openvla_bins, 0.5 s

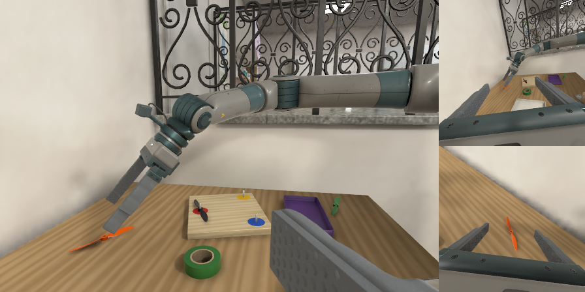R -217 129 492, -62 78 -12, -39 -16 91, 128. L -41 38 70, -21 -11 97, 98 0 21, 128. Camera 277, -1 -98 -18

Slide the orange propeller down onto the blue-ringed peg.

116 155 129 127 128 128 97 128 128 128 128 128 128 255
